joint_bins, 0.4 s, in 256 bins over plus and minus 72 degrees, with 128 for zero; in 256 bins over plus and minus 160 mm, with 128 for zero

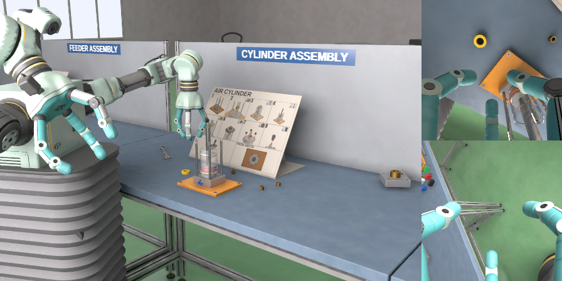R joints 151 82 -112 115 -130 109 4, 445 -480 308, 65 -11 -75, -74 13 -66, 86, tips 0 -51 147, 45 25 147, -45 25 147. L joints 112 61 -94 120 -115 120 56, 398 297 150, 0 0 -100, 80 60 0, 44, tips 0 30 147, 26 -15 146, -26 -15 147. Torso joints 247. Base. Camera 804 -1148 504, -22 94 -24, 97 22 -2

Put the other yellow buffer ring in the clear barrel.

128 128 128 128 128 128 128 155 128 128 128 128 128 128 128 128 128 110 139 124 138 118 112 138 78 128 128 128 128 128 128 128 128 128 128 128 128 128
